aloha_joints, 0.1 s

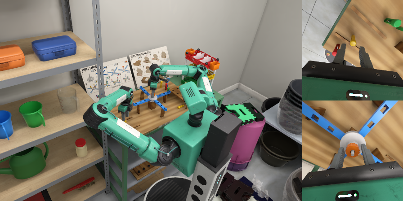R joints 109 42 -89 106 -73 99 -153, 537 -177 148, 1 0 -100, -62 78 -1, 43. L joints 134 34 -121 114 -58 73 -95, 493 134 121, 1 -1 -100, 33 -94 2, 34. Torso joints 453. Base. Camera -418 921 1166, 53 -60 -60, -71 -70 7
[2.341, 0.587, -2.119, 1.994, -1.020, 1.268, -1.652, 0.31, 1.902, 0.729, -1.553, 1.854, -1.278, 1.722, -2.664, 0.39, 0.453, 0.000, 0.000, 0.000]

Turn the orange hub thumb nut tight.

[2.341, 0.587, -2.119, 1.994, -1.021, 1.268, -1.652, 0.31, 1.902, 0.728, -1.553, 1.853, -1.277, 1.722, -2.664, 0.03, 0.453, 0.000, 0.000, 0.000]
